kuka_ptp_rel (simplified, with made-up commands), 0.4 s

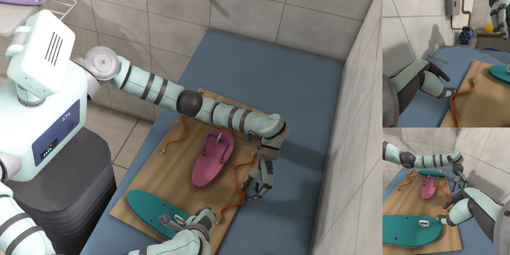R joints 88 36 -49 64 143 -92 15, 571 -4 943, -51 24 -83, 41 91 1, 10, tips 13 23 104, 13 56 105, 5 37 63. L joints 69 33 -7 51 115 -104 21, 657 177 868, -38 -54 -75, -81 58 0, 10, tips 12 -23 105, 13 -55 105, 5 -37 62. Torso joints 152. Base. Camera 768 -414 1874, -29 56 -78, 87 49 3

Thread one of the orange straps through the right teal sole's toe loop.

R: PTP_REL {A1 -2.64, A2 -2.29, A3 -0.25, A4 -1.58, A5 -2.60, A6 0.89, A7 -3.91}
R: GRIP(10.1)
L: PTP_REL {A1 0.01, A2 0.01, A3 0.02, A4 -0.08, A5 0.03, A6 -0.02, A7 -0.06}
L: GRIP(10.4)
